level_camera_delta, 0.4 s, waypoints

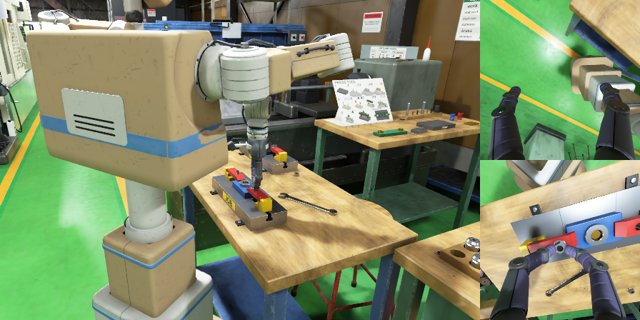R 54 420 920, 0 100 -1, -12 1 99, 11, tips 0 -14 146, 0 14 146. L -423 299 1261, 0 100 0, 86 0 -50, 126, tips 0 75 146, 0 -74 147. Base. Camera 520, 0 35 94, 100 -1 0

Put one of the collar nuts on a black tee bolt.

R500497501500491500507t500495501i500505500 L499500500500500500500 B500500500
